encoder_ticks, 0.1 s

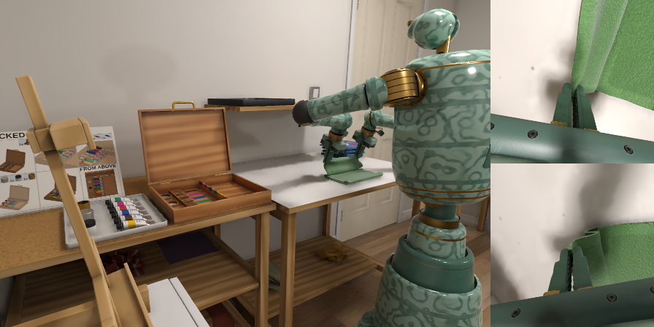R joints 53 33 -61 112 76 -115 11, 486 -143 82, 35 0 -94, -94 0 -35, 5. L joints 80 29 -95 109 81 -96 24, 476 91 81, 34 0 -94, -94 0 -34, 5. Torso joints 330. Base. Camera -506 1142 397, 83 -51 -23, -52 -85 0
2648,2424,1356,3321,2915,735,2168,5,2963,2379,963,3292,2964,954,2326,5,330,0,0,2048

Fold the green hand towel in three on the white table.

2642,2428,1349,3338,2906,728,2183,5,2961,2382,958,3308,2957,947,2343,4,330,0,0,2048
